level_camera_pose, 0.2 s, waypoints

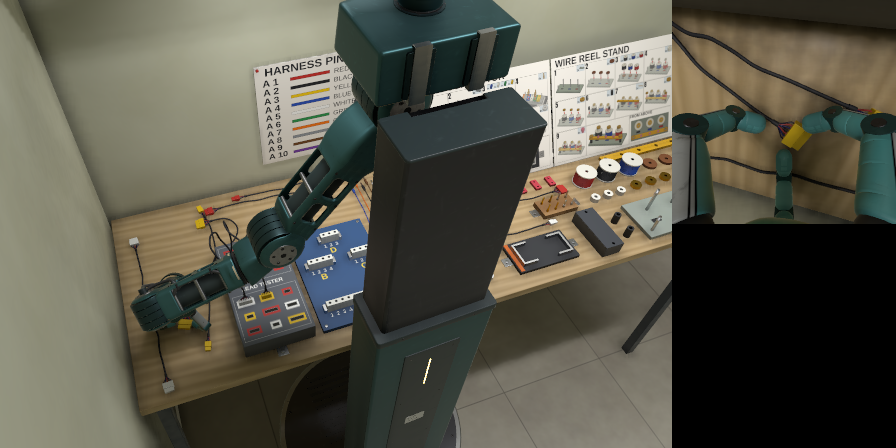R -319 1137 725, 1 98 21, -5 21 -98, 43, tips 0 -29 137, 26 15 137, -26 15 137. Base. Camera 1924, 1 75 67, 100 -2 0
R420784431501598521495521402043t500500500i500500500m500500500 B500500500

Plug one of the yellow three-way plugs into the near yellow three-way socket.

R420785432501598521495521402043
